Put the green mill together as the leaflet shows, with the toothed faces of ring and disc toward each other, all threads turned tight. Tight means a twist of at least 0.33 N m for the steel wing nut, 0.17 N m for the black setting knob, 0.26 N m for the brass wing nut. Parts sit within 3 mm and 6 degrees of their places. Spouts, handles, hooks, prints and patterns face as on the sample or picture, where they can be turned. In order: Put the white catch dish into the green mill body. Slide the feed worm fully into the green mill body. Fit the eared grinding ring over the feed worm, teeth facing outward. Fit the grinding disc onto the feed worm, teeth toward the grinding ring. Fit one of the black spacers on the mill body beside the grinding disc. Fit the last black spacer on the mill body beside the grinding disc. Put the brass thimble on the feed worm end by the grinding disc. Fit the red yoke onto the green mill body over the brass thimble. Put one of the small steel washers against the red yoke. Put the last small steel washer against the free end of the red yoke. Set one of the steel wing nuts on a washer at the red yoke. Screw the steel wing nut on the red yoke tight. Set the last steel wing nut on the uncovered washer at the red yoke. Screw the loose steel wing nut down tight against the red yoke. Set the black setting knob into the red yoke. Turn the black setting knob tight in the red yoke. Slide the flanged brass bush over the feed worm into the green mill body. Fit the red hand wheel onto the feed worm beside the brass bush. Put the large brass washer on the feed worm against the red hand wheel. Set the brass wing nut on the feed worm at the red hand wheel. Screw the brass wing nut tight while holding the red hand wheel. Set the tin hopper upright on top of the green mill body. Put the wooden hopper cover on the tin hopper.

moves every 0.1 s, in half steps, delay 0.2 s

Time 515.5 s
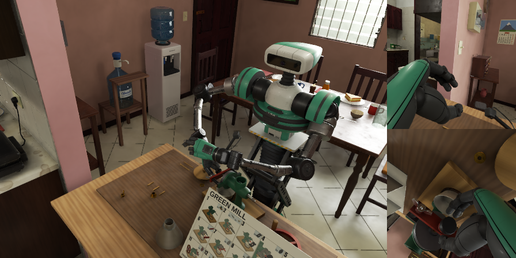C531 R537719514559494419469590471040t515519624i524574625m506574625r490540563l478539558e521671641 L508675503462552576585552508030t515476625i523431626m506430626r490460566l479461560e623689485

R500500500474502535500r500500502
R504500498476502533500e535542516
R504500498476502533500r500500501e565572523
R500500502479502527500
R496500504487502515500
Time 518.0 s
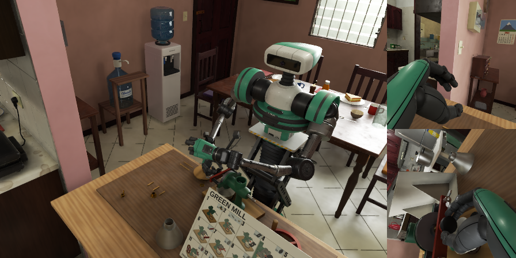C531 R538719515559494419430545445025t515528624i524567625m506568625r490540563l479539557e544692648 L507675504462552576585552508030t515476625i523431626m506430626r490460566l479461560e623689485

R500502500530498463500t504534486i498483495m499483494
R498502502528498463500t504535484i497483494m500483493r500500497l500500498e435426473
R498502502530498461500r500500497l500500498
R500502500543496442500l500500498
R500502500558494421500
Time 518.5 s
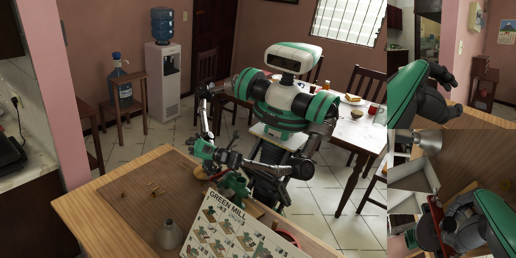C531 R538719515558493419453578460024t516528624i523566625m506567625r491540559l479539554e521670642 L508675503461552576585552508030t515476625i523431626m506430626r490460566l479461560e623689485

R500502500566492407500t503536484r499501499l500501499
R500502500568492405500
R500500500562492411500
R500498500554492421500t503530489i499487496m499487495r500501499l500501499
R500498500534494448500t501512497i500495499m500495498l500500499
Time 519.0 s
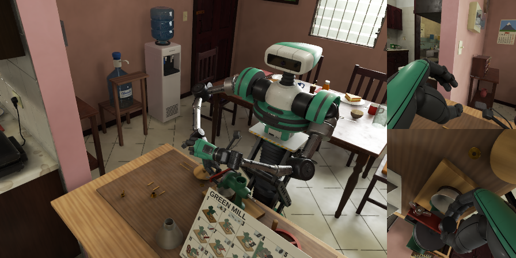C531 R537719514557495418524596511024t514527624i523566624m506567625r490540557l479541552e517671632 L508675503462552576585552508030t515476625i523431626m506430626r490460566l479461560e623689485

Rt501499500i500501500m501500500r500499500l500499500
R502498500498498498500t501498500m501500500r500499501
R502498500492498506500t501498500i499502500m500501500
R502498500481500523500t501498500i499502500m500501500
R502498500468502544500t500495500i499505500m500505499r500500501l501500501
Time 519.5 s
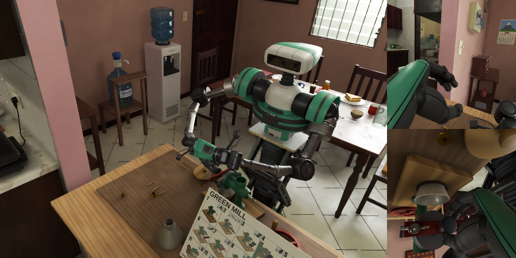C531 R537719514558495419543587525029t515525624i524568625m507569625r490540557l478540552e516674627 L508675503462552576585552508030t515476625i523431626m506430626r490460566l479461560e623689485

R502500500453504566500t500494500i500507500m500506499r500500503l501499502
R502500502440506583500t500496500i501505500m499505500r500499504l501499505
R502500502434506591500t500499500i501501500m499501500r500501505l500499504
R502498502434506591500r500500505
R502498502447506573500m500499500r500501503l500500502
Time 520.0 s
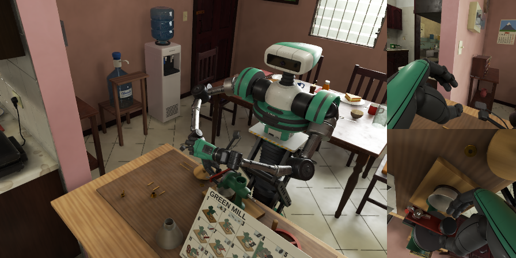C531 R537719514559494419484597482041t515519624i524575625m506575625r490540562l479539556e519670639 L508675503462552576585552508030t515476625i523431626m506430626r490460566l479461560e623689485

R502498502462504550500r500500502
R502500500470502537500l501500502
R504500498472502535500r500500501e549558522
R504500498474502535500
R504500500470502539500
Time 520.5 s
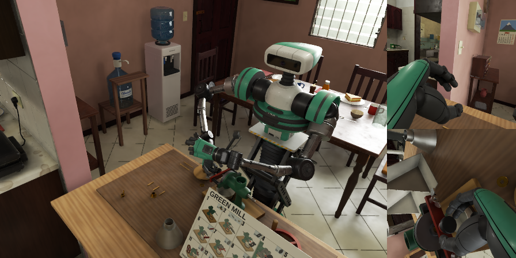C531 R538719515559494419444569454040t515520624i524574625m506574625r490540565l479539559e526676644 L507675503462552576585552508030t515476625i523431626m506430626r490460566l479461560e623689485

R502500500464502548500e663628512
R496502506460506552500e680618488
R496498504457506556500
R498500502453506562500
R500500502455506562500t500503500i500498500m500498500
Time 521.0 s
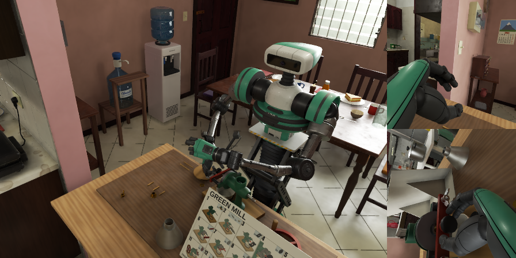C531 R538719515559494419423527442040t515520624i524574625m506574625r490540566l479539559e564704644 L508675503462552576585552508030t515476625i523431626m506430626r490460566l479461560e623689485

R502500500472506539500t500504500i500496500m500496500
R500500498491502512500t500504500
Rt500504500i500496500m500496500
R500498500506498492500t500503500i500497500m500496500
R502498500519498473500t500503500i500497500m500496500
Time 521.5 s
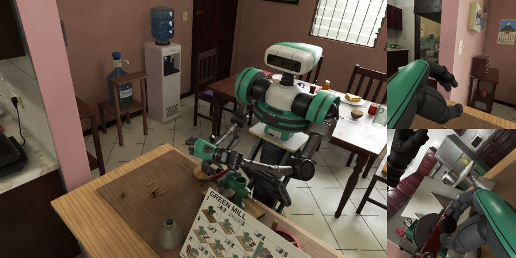C531 R537719515558494419419487443031t515524624i524570625m506570625r490540566l479539559e581711632 L507675503462552576585552508030t515476625i523431626m506430626r490460566l479461560e623689485

R502498498534496454500t500504500i500497500m500501500e415462570
R504500496542496446500t500499500i500496500
R504498496542494446500t501508498i499497499m500495498
R504498496539496444500t503523493i498491497m500487496r500500497l500501498e311388535
R504502498538496450500t505535486i497484495m499482494l500500497
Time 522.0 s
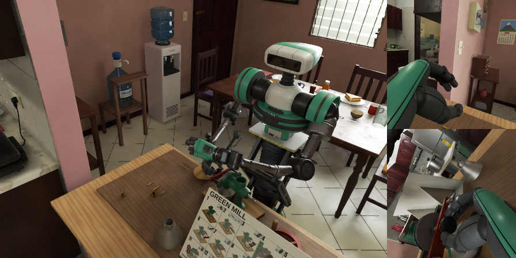C531 R537719515558494419423525442028t514525624i524567625m506570625r490540566l479539559e557700646 L507675504462552576585552508030t515476625i523431626m506430626r490460566l479461560e623689485

R502502500534498458500t505536485i498483495m499482493r500500497l501500497e357382485
R502502502530498463500m500482493r500500497l501501498e397402473
R500502502526498463500t503536484m500483493r500500497l501501498e427422471
R498502502526498463500i497483494r500500497l500500498
R500502502534496454500r500500497l500500498
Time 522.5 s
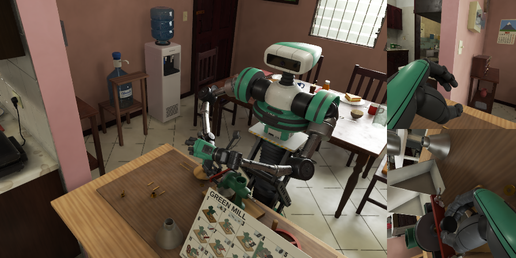C531 R538719515558494419443568454024t516528624i525566625m506567625r490540562l479539555e523673643 L507675503462552576585552508030t515476625i523431626m506430626r490460566l479461560e623689485

R500504500551494434500
R500504500564492413500r500501498l500501498
R500502500568492405500
R502500500566492407500
R500500500560492415500r499501498l500501499
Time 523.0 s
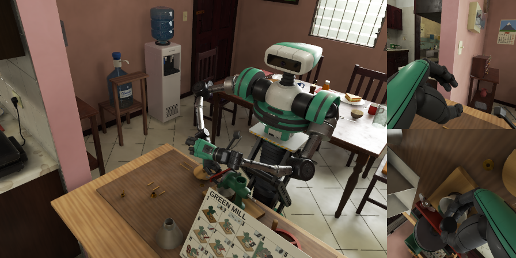C531 R537719514557494418501600494024t515527624i524565624m505567625r491541558l479540552e517669636 L508675503462552576585552508030t515476625i523431626m506430626r490460566l479461560e623689485

R502498502545492434500t502521493i498491497m500490496r500501499
R502498502522496465500t501502500i500499500m500499500r500500501l500500501
R502498502504498490500t501499500i500501500m500501500l500499501
R502498502496498502500t501498500i500501500r500499501
R502498500489500513500t500498500i500501500m500501500
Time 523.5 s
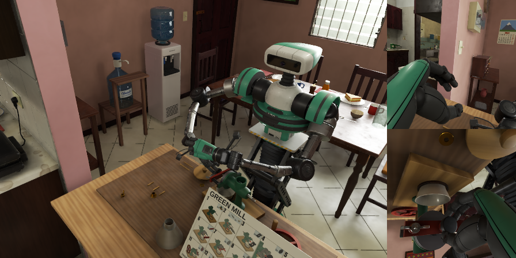C531 R537720514558495419544586526027t514526624i524566625m505569625r491541558l478541552e516673627 L507675503462552576585552508030t515476625i523431626m506430626r490460566l479461560e623689485

R502498500476502533500t500498500i500502500m500502500
R502500500459504556500t500493500i500507500m500506500r500500502l500500502
R502500502446504577500t500495500i499508500m501506500l501499504
R502498502447504571500i499504500m501503500r499501504l500499503
R502496502470502541500m501499500r499500504
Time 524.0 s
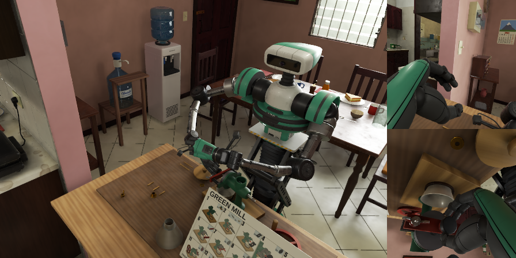C531 R537720514559494419509600499039t515520624i524573625m506574625r491540560l478540554e517671634 L507675503462552576585552508030t515476625i523431626m506430626r490460566l479461560e623689485

R502498500491502512500l500500502
Rm500499500r500500502
R500502500t500501500r500500502
R500502502489502517500r500500502l501500502
R500502502462504552500
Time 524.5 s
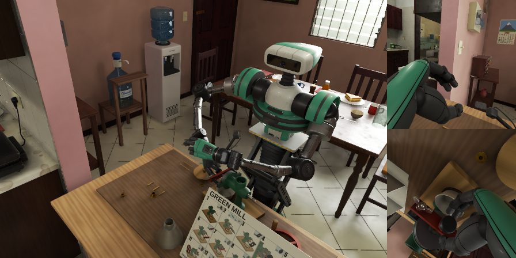C531 R538719514558494419491599486040t515519624i524574625m506574625r490541564l478539557e518670638 L507675503462552576585552508030t515476625i523431626m506430626r490460566l479461560e623689485

R500500502449504570500
R502498502457504560500l500500501
R502498500468504544500e521522515
R504500498472502537500e541548520
R504500498472502535500
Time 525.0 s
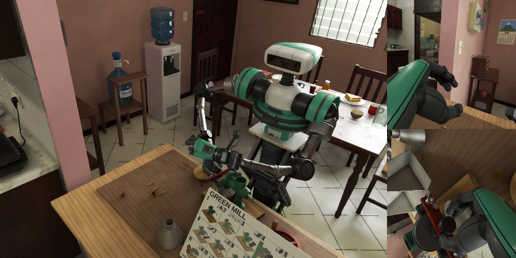C531 R538719515559494419449575457039t515520624i524574625m506574625r490541566l479539559e522672642 L508675503462552576585552508030t515476625i523431626m506430626r490460566l479461560e623689485

R504498498470502537500
R502500502466502544500
R498498504462504550500
R494502506462506554500
R496500504457508560500
